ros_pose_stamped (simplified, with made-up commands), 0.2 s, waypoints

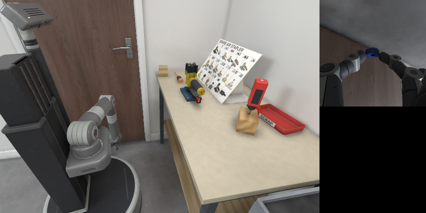R 48 555 98, -44 48 -76, -77 -64 4, 25, tips 0 -26 176, 30 111 167, 0 22 178, -30 110 168. Base. Camera 273 -681 1295, 22 81 -54, 96 -27 -1
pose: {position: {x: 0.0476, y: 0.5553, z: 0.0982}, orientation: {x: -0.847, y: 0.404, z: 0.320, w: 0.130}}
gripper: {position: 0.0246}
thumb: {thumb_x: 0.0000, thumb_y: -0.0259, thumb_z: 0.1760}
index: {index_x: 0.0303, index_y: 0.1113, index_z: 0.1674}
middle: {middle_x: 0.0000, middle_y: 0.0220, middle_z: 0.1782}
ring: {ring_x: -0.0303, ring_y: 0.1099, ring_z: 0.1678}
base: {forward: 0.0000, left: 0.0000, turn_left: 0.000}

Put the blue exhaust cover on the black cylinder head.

pose: {position: {x: 0.0477, y: 0.5553, z: 0.1220}, orientation: {x: -0.847, y: 0.406, z: 0.320, w: 0.126}}
gripper: {position: 0.0101}
thumb: {thumb_x: 0.0000, thumb_y: -0.0221, thumb_z: 0.1757}
index: {index_x: 0.0303, index_y: 0.1107, index_z: 0.1680}
middle: {middle_x: 0.0000, middle_y: 0.0178, middle_z: 0.1775}
ring: {ring_x: -0.0303, ring_y: 0.1096, ring_z: 0.1685}
base: {forward: -0.0006, left: 0.0000, turn_left: 0.000}
